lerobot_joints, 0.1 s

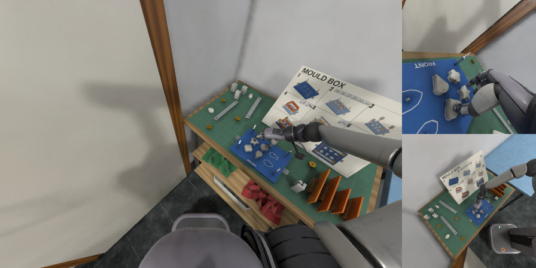R joints 148 65 -1 100 -4 -39 -100, 448 -277 824, 10 17 -98, 47 86 20, 30, tips 13 9 104, 13 67 105, 5 37 62, -8 34 55. Torso joints 687. Base. Head 0 54. Camera 121 -3 1350, 58 0 -81, 0 -100 0
{"j1.pos": 148.0, "j2.pos": 64.5, "j3.pos": -1.4, "j4.pos": 99.9, "j5.pos": -3.9, "j6.pos": -38.9, "j7.pos": -100.4, "grip.pos": 37, "thumb_x.pos": 13.0, "thumb_y.pos": 9.0, "thumb_z.pos": 104.1, "index_x.pos": 12.8, "index_y.pos": 66.6, "index_z.pos": 105.2, "middle_x.pos": 5.2, "middle_y.pos": 36.9, "middle_z.pos": 62.1, "ring_x.pos": -8.2, "ring_y.pos": 33.7, "ring_z.pos": 55.5, "t1.pos": 687.0, "forward.pos": 0.0, "left.pos": 0.0, "turn_left.pos": 0.0, "pan.pos": -0.1, "tilt.pos": 54.4}

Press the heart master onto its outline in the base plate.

{"j1.pos": 143.2, "j2.pos": 66.1, "j3.pos": 1.9, "j4.pos": 98.5, "j5.pos": -3.6, "j6.pos": -38.5, "j7.pos": -102.3, "grip.pos": 35, "thumb_x.pos": 12.8, "thumb_y.pos": 11.4, "thumb_z.pos": 104.2, "index_x.pos": 12.8, "index_y.pos": 66.8, "index_z.pos": 105.2, "middle_x.pos": 5.2, "middle_y.pos": 36.9, "middle_z.pos": 62.2, "ring_x.pos": -8.2, "ring_y.pos": 33.7, "ring_z.pos": 54.9, "t1.pos": 686.5, "forward.pos": 0.2, "left.pos": 0.1, "turn_left.pos": 0.0, "pan.pos": 0.0, "tilt.pos": 54.4}
